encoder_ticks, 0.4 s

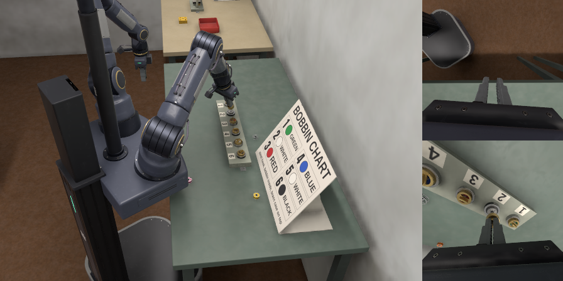R joints -34 68 -7 77 -35 31 48, 567 85 88, 34 6 -94, -17 99 0, 3. L joints 43 12 11 121 -30 40 -46, 311 399 162, 0 0 -100, 58 82 0, 15. Torso joints 580. Base. Camera -406 -1085 1155, 45 61 -65, 80 -59 0
1661,2818,1966,2921,1654,2404,2590,3,2539,2183,2168,3425,1705,2500,1520,15,580,0,0,2048

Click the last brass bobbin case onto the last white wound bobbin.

1653,2830,1952,2939,1650,2376,2608,0,2539,2183,2168,3424,1705,2500,1520,15,580,0,0,2048
